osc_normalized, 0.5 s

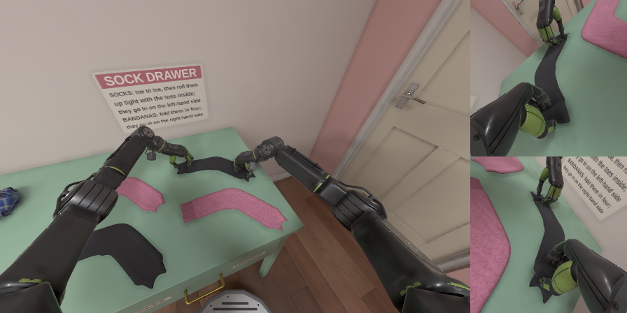R 590 -36 197, 1 1 -100, 59 81 1, 27, tips 16 28 123, 21 69 125, 4 72 125, -12 69 122, -27 71 109. L 632 251 197, 1 0 -100, -39 92 0, 24, tips 16 -31 122, 21 -68 124, 4 -72 124, -12 -70 122, -28 -72 109. Base. Head 0 42. Camera 106 1 737, 74 0 -67, 0 -100 0

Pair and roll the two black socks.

[0.001, 0.000, 0.000, 0.000, 0.000, 0.000, 0.82, -0.008, -0.010, 0.011, 0.000, -0.023, 0.001, -0.001, -0.034, -0.002, 0.000, -0.049, 0.000, -0.001, -0.046, 0.000, -0.003, -0.001, -0.009, 0.000, 0.000, 0.000, 0.78, -0.008, 0.046, 0.024, 0.000, 0.000, 0.009, -0.002, 0.019, 0.008, 0.000, 0.037, 0.000, -0.001, 0.037, 0.000, 0.000, 0.000, 0.000, 0.000, 0.000]
